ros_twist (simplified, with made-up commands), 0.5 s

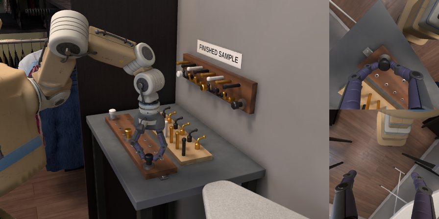R 324 -123 1105, 0 0 -100, 0 100 0, 126, tips 0 -74 146, 0 74 147. L 351 381 918, -1 0 -100, -92 -39 1, 21, tips 0 19 145, 0 -18 146. Base. Camera 919 -323 1423, -55 75 -36, 81 59 1

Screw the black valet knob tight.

right_twist: {linear: {x: 0.000, y: -0.001, z: 0.000}, angular: {x: 0.00, y: 0.00, z: 0.00}}
right_gripper: {position: 0.126}
right_thumb: {thumb_x: 0.000, thumb_y: 0.000, thumb_z: 0.000}
right_index: {index_x: 0.000, index_y: 0.000, index_z: 0.000}
left_twist: {linear: {x: -0.001, y: 0.000, z: 0.000}, angular: {x: 0.01, y: 0.00, z: 0.57}}
left_gripper: {position: 0.033}
left_thumb: {thumb_x: 0.000, thumb_y: 0.053, thumb_z: 0.019}
left_index: {index_x: 0.000, index_y: -0.073, index_z: 0.031}
cmd_vel: {linear: {x: 0.000, y: 0.000}, angular: {z: 0.000}}
